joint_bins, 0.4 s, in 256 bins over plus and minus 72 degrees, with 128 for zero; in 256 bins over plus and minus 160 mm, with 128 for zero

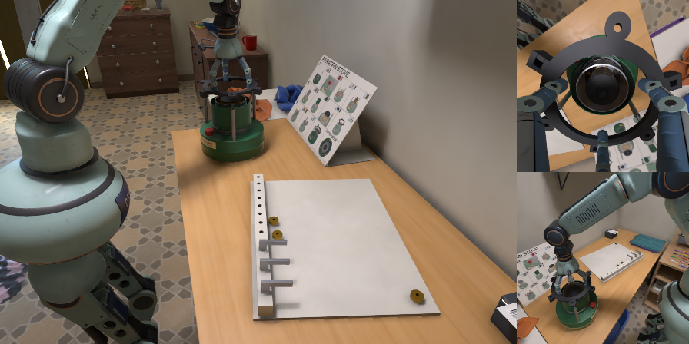R joints -37 35 84 -3 57 8, 453 344 247, 0 0 -100, 86 51 0, 116, tips 0 -65 148, 57 33 150, -59 34 150. Torso joints 315. Base. Camera 239 -846 644, 21 82 -53, 97 -26 -1

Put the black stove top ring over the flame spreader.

128 128 128 128 127 128 255 128 127 127 128 128 128 128 128 128 128 128 128 128
